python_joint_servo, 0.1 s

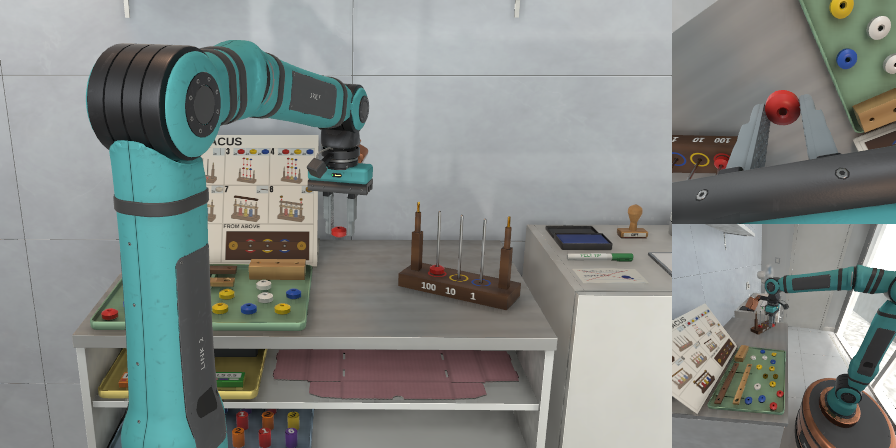R joints 6 -5 109 0 76 -6, 602 -51 162, 0 1 -100, 0 100 0, 29. Camera -659 -412 599, 91 27 -31, 28 -96 0
arm.servo_j([0.097, -0.079, 1.894, 0.005, 1.323, -0.099])
arm.gripper.move(0.029)

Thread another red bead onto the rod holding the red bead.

arm.servo_j([0.162, -0.006, 1.778, -0.002, 1.362, -0.084])
arm.gripper.move(0.000)
